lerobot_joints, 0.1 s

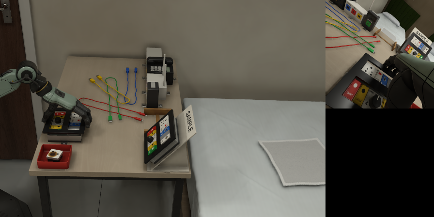R joints -48 -9 124 -10 -80 15, 376 304 47, 0 0 -100, 85 53 0, 115, tips 19 -31 137, 28 141 139, 6 141 139, -16 142 135. Torso joints 618. Base. Camera 1308 -698 1013, -38 74 -55, 87 49 6
{"j1.pos": -47.8, "j2.pos": -8.7, "j3.pos": 124.2, "j4.pos": -9.7, "j5.pos": -79.6, "j6.pos": 14.6, "grip.pos": 100, "thumb_x.pos": 19.3, "thumb_y.pos": -31.1, "thumb_z.pos": 137.0, "index_x.pos": 27.7, "index_y.pos": 140.9, "index_z.pos": 138.9, "middle_x.pos": 5.6, "middle_y.pos": 141.2, "middle_z.pos": 139.5, "ring_x.pos": -16.2, "ring_y.pos": 141.9, "ring_z.pos": 135.3, "t1.pos": 617.7, "forward.pos": 0.0, "left.pos": 0.0, "turn_left.pos": 0.0}

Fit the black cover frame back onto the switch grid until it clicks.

{"j1.pos": -46.6, "j2.pos": -8.7, "j3.pos": 123.8, "j4.pos": -8.1, "j5.pos": -79.1, "j6.pos": 14.1, "grip.pos": 100, "thumb_x.pos": 18.0, "thumb_y.pos": -29.3, "thumb_z.pos": 137.0, "index_x.pos": 27.5, "index_y.pos": 129.4, "index_z.pos": 143.6, "middle_x.pos": 5.6, "middle_y.pos": 136.5, "middle_z.pos": 140.8, "ring_x.pos": -16.1, "ring_y.pos": 141.0, "ring_z.pos": 135.6, "t1.pos": 617.7, "forward.pos": 0.0, "left.pos": 0.0, "turn_left.pos": 0.0}
